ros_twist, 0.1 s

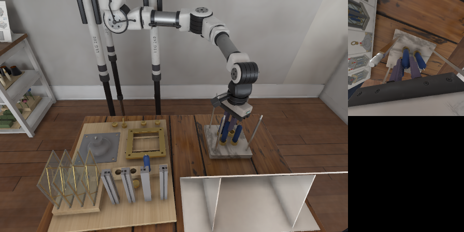R 668 429 133, 0 -1 -100, -86 -51 0, 20. Base. Camera 1172 167 646, -74 8 -67, 8 100 3

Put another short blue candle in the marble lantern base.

twist: {linear: {x: -0.002, y: 0.000, z: -0.045}, angular: {x: 0.00, y: 0.00, z: 0.00}}
gripper: {position: 0.000}
cmd_vel: {linear: {x: 0.000, y: 0.000}, angular: {z: 0.00}}
